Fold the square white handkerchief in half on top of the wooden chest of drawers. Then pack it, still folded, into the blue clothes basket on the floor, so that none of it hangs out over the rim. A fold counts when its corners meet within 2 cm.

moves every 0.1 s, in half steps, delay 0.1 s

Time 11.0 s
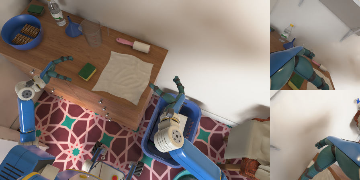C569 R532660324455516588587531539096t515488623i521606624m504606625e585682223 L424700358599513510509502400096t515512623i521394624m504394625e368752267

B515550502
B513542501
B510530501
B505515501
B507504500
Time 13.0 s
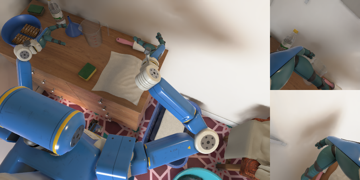C569 R518660375455517588587530539096t515488623i521606624m504606625e572682273 L410701408599512510510501400096t515512623i521394624m504394625e355752317

hold
hold
hold
R499492498 L499492498
R498478496e500482500 L499476498e501482502
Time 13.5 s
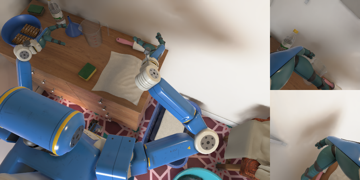C569 R518660374455516588587530539096t515488623i521606624m504606625e572682273 L410701408599512510510501400096t515512623i521394624m504394625e355752317

R499460498e500464500 L499460498e501464502
R501448497e500452500 L501448497e501452502
R500446496e501452502 L500448496e499452503
R500452496e500456500 L501452497e500456500
R499468498e500468500 L499468498e503466497
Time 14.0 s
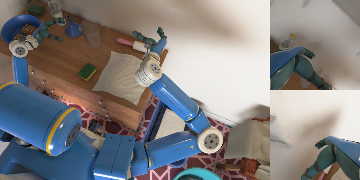C569 R518650374455516588587530539096t515488623i521606624m504606625e572674273 L410691408599512510510501400096t515512623i521394624m504394625e354744318

hold
hold
hold
hold
hold
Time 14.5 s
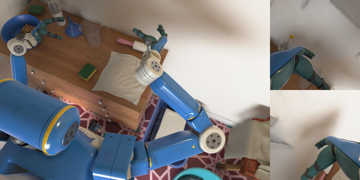C569 R518647374455516588587530539096t515488623i521606624m504606625e572670273 L410689408599512510510501400096t515512623i521394624m504394625e355739317

hold
Li499500500m500505500
Li497500500m500529496
R501498497 Li495500500m501554477
Li495500500m502554460
Lm502534454
Lm501512469
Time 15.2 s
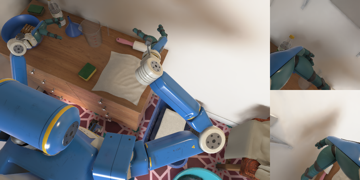C569 R518647374455516588587530539096t515488623i521606624m504606625e572670273 L410689408599512510510501400077t515512623i517395624m505445605e355739317

Lm500501488
Lm500500496
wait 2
Ri499500500m500493500
Ri497500500m500467494
Ri495500500m501444473
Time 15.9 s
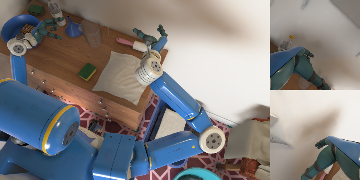C569 R518647374455516588587530539096t515488623i521606624m504605625e572670273 L410689408599512510510501400072t515512623i515395624m506456574e355739317

Ri495500500m502448456
Rm502470459
Rm501490476
hold
Rm500499495
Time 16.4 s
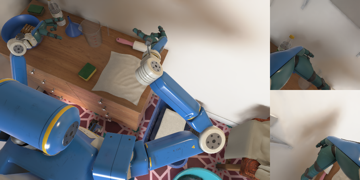C569 R518647374455516588587530539072t515488623i516605624m506545582e572670273 L410689408599512510510501400072t515512623i515395624m506456574e355739317

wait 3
Rm500500499
hold
hold
R497498497
R492502497498496505500
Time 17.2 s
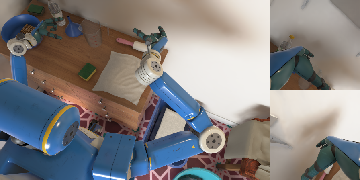C569 R518647374455516588587530539072t515488623i515605624m506543574e572670273 L410689408599512510510501400072t515512623i515395624m506456574e355739317

R486508497496492510500
R478514498494490518500e500506500
R469520498492486523500e500508500
R462524496491482530500e499510498
R454526493487480536500e501512497
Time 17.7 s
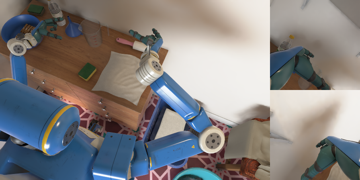C569 R513651374446514583579543544072t515488623i515605624m506543574e572671273 L410689408599512510510501400072t515512623i515395624m506456574e355739317

R448524489484478544500e501514497
R442522485482476551500e499516498
R438518482481474558500e500520496
R437512479477474564500e500520496
R437504474474474572500e501524493
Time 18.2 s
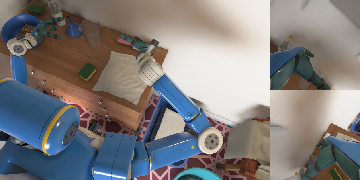C569 R498657371428498569543577547072t515488623i515605624m506543574e572675273 L410689408599512510510501400072t515512623i515395624m506456574e355739317

R440492471472476579500e501522491
R446482470469478587500e499522492
R456470473464480591500e501526491
R471462477460484597500e496530495
R487454484455486601500e497532493
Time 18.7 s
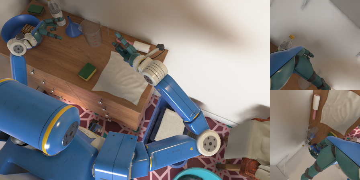C569 R486653365429466561480593529072t515488623i515605624m506543574e572680271 L410689408599512510510501400072t515512623i515395624m506456574e355739317

R506450493453488604500e498532490
R523450503451492607500e496532491
R543456515446496609500e494536492
R558468525444498610500e495534489
R574484536440502610500e494536490
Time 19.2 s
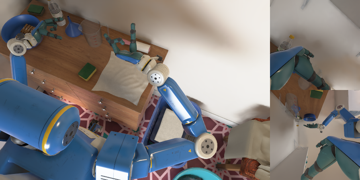C569 R491640366473446580407535492072t515488623i515605624m506543574e571687268 L410689408599512510510501400072t515512623i515395624m506456574e355739317

R585506543437504609500e493536488
R590526545437506609500e493536488
R591550547434508608500e494534485
R588572544433510604500e491532489
R578592537432512598500e492530486
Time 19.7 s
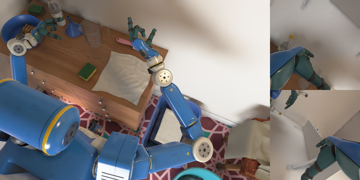C569 R514648379510493599419442504072t515488623i515605624m506543574e570694265 L410689408599512510510501400072t515512623i515395624m506456574e355740317

R568608528431512594500e492528486
R555618518431512589500e492526486
R542624506431514585500e494524485
R527624493435514577500e494522485
R518620480437514572500e495520483
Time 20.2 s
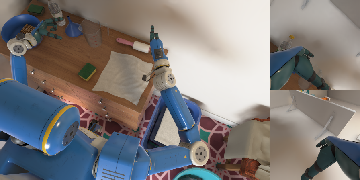C569 R529680383501556583483418555072t515488623i515605624m506543574e568701261 L410689408599512510510501400072t515512623i515395624m506456574e355739317

R509612470440512564500e494520481
R502602464444510558500e495516483
R496592458448508552500e495514483
R490580456452508546500e496512484
R486566456456506540500e495510489
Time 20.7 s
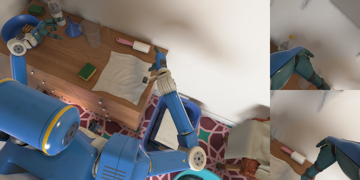C569 R529708374470582549524457587072t515488623i515605624m506543574e567706256 L410689408599512510510501400072t515512623i515395624m506456574e355739317

R483554459460506534500e496510491
R483544464467504529500e497508493
R484534468473502524500e497506493
R488524472479502517500e498504494
R492514480486500512500
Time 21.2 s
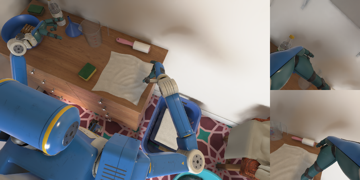C569 R524720364449582527535491593072t515488623i515605624m506543574e565709253 L410688408599512510510501400072t515512623i515395624m506456574e355739317

R495506487492500508500
R498502494
R499498498498500501500
R499498498
hold
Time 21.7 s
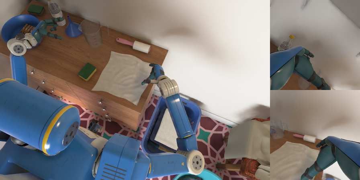C569 R523722362445581522536498593072t515488623i515605624m506543574e565709252 L410689408599512510510501400072t515512623i515395624m506456574e355739317

hold
hold
hold
R499494498
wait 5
Rt500503501i500494501 L510502492502502504500t500497501i500506501
Rt500505502i500492502 L522508484502506510500t500495502i500508502
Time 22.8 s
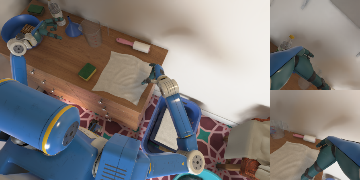C569 R523722362445581522536499593072t515488623i515605624m506543574e565709252 L410689408599512510510501400072t515512623i515395624m506456574e355739317

Rt500504501 L538514476503508518500t500496501
Rt500505501 L550518468503510523500t500495501
Rt500505501i500495501 L559524460503514527500t500495501i500505501
Rt500516503i500484502m500500498 L567528457502516532500t500485503i500516502m500500498
Rt500504501i500496501m501500500 L571530457505516533500t500496501i500504501m500501500
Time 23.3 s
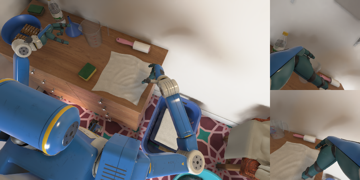C569 R523722362445581522536499593061t515494625i515597626m506543574e565709252 L420694402596527503502504400061t515506625i515403626m506456574e353738317

Rt500514501i500488501m500500498 L572532459505516533500t500486501i500512501m500500498
Rt500496499i500504499m500500501 L573534461505516533500t500503499i500496499m500500501
R498498496t500508501i500491500m500500498 L575536462503516533500t500491501i500509500m500500498
Rt500490498i500512498m500500502 L578538468503516533500t500510498i500488498m500500501
Rm500500501 L579542471505516533500m500500501
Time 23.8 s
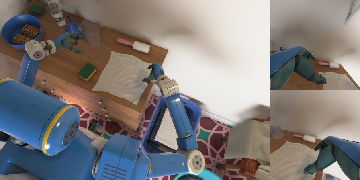C569 R523722362445581522536499593046t515504626i515587627m506543573e565709252 L438704391584553492487506401046t515496626i515413627m506456573e352735323

L581546475505518533500
L580548478505516533500
L574544480503514529500
R499496498 L567538483502512525500
L549528488501510519500
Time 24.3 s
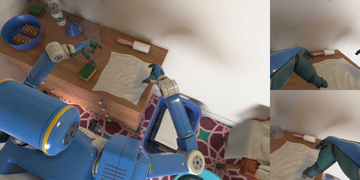C569 R523722362445581522536499593059t515496625i515597625m506543574e565709252 L457716385565574484472504404059t515504624i515403625m506456574e359731336

R499496498 L533518491502508514500
L515510494
L505502496
hold
hold
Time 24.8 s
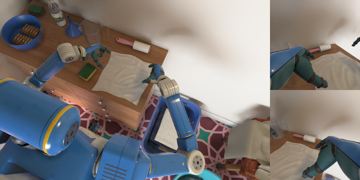C569 R523722362445581522536499593059t515496624i515597625m506543574e565709252 L464722383556581481466501406059t515504624i515403625m506456574e364730342

hold
hold
L497494499
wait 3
R497512497 L498512494
R495530493 L498528490
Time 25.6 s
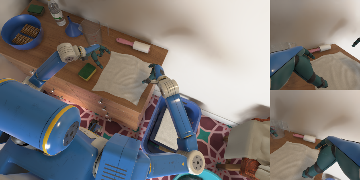C569 R523722362445581522536498593059t515496624i515597625m506543574e565709252 L464721384556581481467502406059t515504624i515403625m506456574e364730342

R494552490 L498550486
R493564488 L498564484
R493570488 L498572484
R494566490 L497568488
R495556493 L499558492500498500500
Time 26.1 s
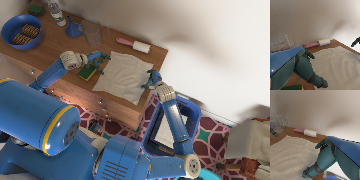C569 R522736360445581522535498594059t515496624i515597625m506543574e562714248 L464736380556581481467501406059t515504624i515403625m506456574e362734333

R497542497 L498544496
R497532499 L499534498
R497526499 L497528499
R499514498 L499516498
hold
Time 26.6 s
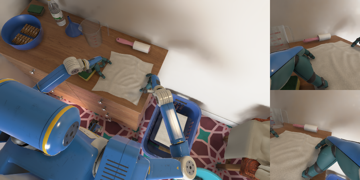C569 R521746359445581522535498593059t517496624i515597625m506543574e559719245 L464745380556581482467502406060t517504624i515403625m506456574e360738327

R499506498501500497500t498501500 Lt497500500
Rt497500500
R497504499t496501500 Lt496499500
Rt495501500
R497506497t497505500i500495500 L498506496t497495500i500505500
R497510497 L498508494
